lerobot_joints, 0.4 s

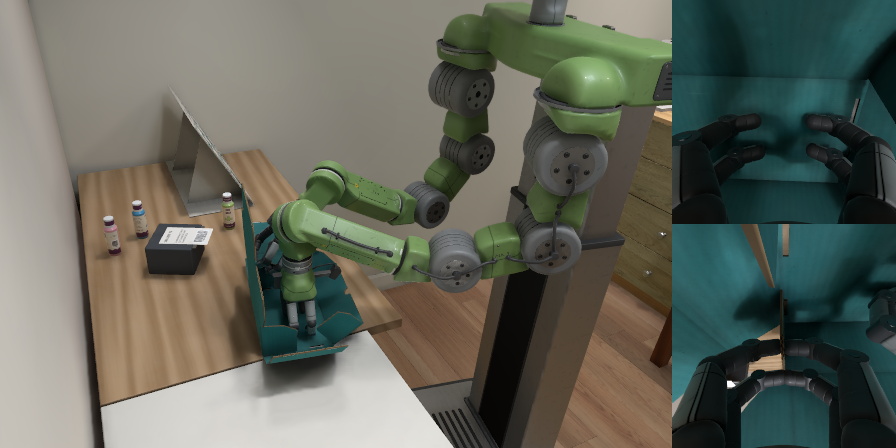R joints -16 -17 48 90 140 99 73, 573 -97 66, 63 1 -77, -1 100 0, 0, tips 19 -8 129, 18 7 129, -18 5 129, -18 -5 129. L joints -19 -2 60 51 129 138 57, 512 45 6, 1 -2 -100, 0 100 -2, 44, tips 19 29 132, 18 -31 132, -18 -28 130, -18 33 135. Torso joints 656. Base. Camera 671 935 773, -22 -84 -50, -97 25 2
{"right_j1.pos": -16.3, "right_j2.pos": -16.8, "right_j3.pos": 47.7, "right_j4.pos": 89.6, "right_j5.pos": 139.8, "right_j6.pos": 99.1, "right_j7.pos": 73.1, "right_grip.pos": 0, "right_thumb_x.pos": 18.9, "right_thumb_y.pos": -7.5, "right_thumb_z.pos": 129.3, "right_index_x.pos": 18.4, "right_index_y.pos": 6.9, "right_index_z.pos": 128.7, "right_middle_x.pos": -18.4, "right_middle_y.pos": 5.3, "right_middle_z.pos": 129.0, "right_ring_x.pos": -18.4, "right_ring_y.pos": -5.0, "right_ring_z.pos": 129.4, "left_j1.pos": -18.8, "left_j2.pos": -2.4, "left_j3.pos": 59.7, "left_j4.pos": 51.3, "left_j5.pos": 129.0, "left_j6.pos": 137.6, "left_j7.pos": 57.0, "left_grip.pos": 35, "left_thumb_x.pos": 19.1, "left_thumb_y.pos": 28.8, "left_thumb_z.pos": 132.3, "left_index_x.pos": 18.4, "left_index_y.pos": -30.8, "left_index_z.pos": 132.4, "left_middle_x.pos": -18.4, "left_middle_y.pos": -27.7, "left_middle_z.pos": 130.3, "left_ring_x.pos": -18.4, "left_ring_y.pos": 33.3, "left_ring_z.pos": 134.8, "t1.pos": 656.4, "forward.pos": 0.0, "left.pos": 0.0, "turn_left.pos": 0.0}

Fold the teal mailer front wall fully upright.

{"right_j1.pos": -16.2, "right_j2.pos": -16.5, "right_j3.pos": 46.7, "right_j4.pos": 88.9, "right_j5.pos": 140.4, "right_j6.pos": 97.8, "right_j7.pos": 73.9, "right_grip.pos": 0, "right_thumb_x.pos": 18.8, "right_thumb_y.pos": 4.6, "right_thumb_z.pos": 121.4, "right_index_x.pos": 18.4, "right_index_y.pos": -13.2, "right_index_z.pos": 116.0, "right_middle_x.pos": -18.4, "right_middle_y.pos": -13.0, "right_middle_z.pos": 116.0, "right_ring_x.pos": -18.4, "right_ring_y.pos": 13.2, "right_ring_z.pos": 115.5, "left_j1.pos": -21.8, "left_j2.pos": -18.7, "left_j3.pos": 67.8, "left_j4.pos": 72.0, "left_j5.pos": 125.1, "left_j6.pos": 133.9, "left_j7.pos": 60.4, "left_grip.pos": 18, "left_thumb_x.pos": 18.3, "left_thumb_y.pos": 19.3, "left_thumb_z.pos": 130.3, "left_index_x.pos": 18.4, "left_index_y.pos": -20.1, "left_index_z.pos": 130.4, "left_middle_x.pos": -18.4, "left_middle_y.pos": -18.1, "left_middle_z.pos": 130.3, "left_ring_x.pos": -18.4, "left_ring_y.pos": 21.7, "left_ring_z.pos": 130.7, "t1.pos": 656.2, "forward.pos": 0.2, "left.pos": 0.0, "turn_left.pos": 0.0}
